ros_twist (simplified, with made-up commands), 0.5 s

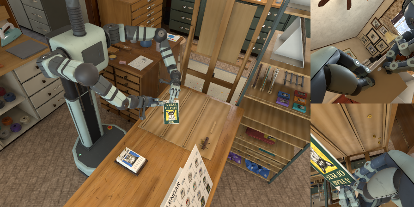R 546 84 264, 78 63 -1, -46 55 -70, 0, tips 13 34 104, 20 43 106, 4 44 104, -8 32 49. L 574 117 270, 28 -73 -62, -42 49 -76, 0, tips 14 -32 104, 20 -42 106, 7 -41 106, -9 -37 46. Base. Camera 915 -620 1048, -37 61 -71, 83 55 4

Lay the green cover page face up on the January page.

right_twist: {linear: {x: -0.002, y: -0.019, z: -0.010}, angular: {x: 0.00, y: 0.00, z: 0.00}}
right_gripper: {position: 0.000}
right_thumb: {thumb_x: 0.000, thumb_y: 0.000, thumb_z: 0.000}
right_index: {index_x: 0.000, index_y: 0.000, index_z: 0.000}
right_middle: {middle_x: 0.000, middle_y: 0.000, middle_z: 0.000}
right_ring: {ring_x: 0.000, ring_y: 0.000, ring_z: 0.000}
left_twist: {linear: {x: -0.002, y: -0.016, z: -0.008}, angular: {x: 0.00, y: 0.00, z: 0.00}}
left_gripper: {position: 0.000}
left_thumb: {thumb_x: -0.001, thumb_y: 0.036, thumb_z: 0.014}
left_index: {index_x: 0.003, index_y: -0.013, index_z: 0.004}
left_middle: {middle_x: 0.005, middle_y: -0.022, middle_z: 0.012}
left_ring: {ring_x: 0.000, ring_y: 0.000, ring_z: 0.000}
cmd_vel: {linear: {x: 0.000, y: 0.000}, angular: {z: 0.000}}
